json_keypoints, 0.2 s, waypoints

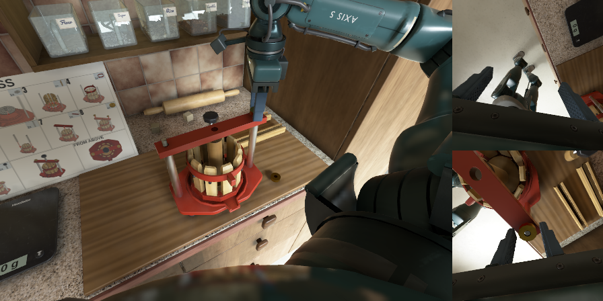R 369 -350 1145, 2 0 -100, 81 -59 1, 40. L 282 281 1244, 0 0 -100, 65 -76 0, 110. Base. Head -38 45. Camera 94 -50 1410, 56 -44 -70, -61 -79 0
{"right": {"points": [367.0, -349.8, 1264.6, 344.8, -332.2, 1144.2, 393.1, -367.4, 1145.0]}, "left": {"points": [282.1, 280.7, 1364.2, 324.0, 231.3, 1244.1, 239.9, 330.4, 1244.4]}, "base": [0.0, 0.0, 0.000], "head": [-0.661, 0.779]}

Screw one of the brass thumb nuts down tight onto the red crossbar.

{"right": {"points": [367.0, -350.7, 1264.6, 340.8, -339.2, 1144.2, 397.1, -361.2, 1145.0]}, "left": {"points": [281.7, 280.2, 1364.0, 323.6, 230.8, 1243.9, 239.5, 329.9, 1244.1]}, "base": [0.6, -0.1, 0.000], "head": [-0.655, 0.776]}
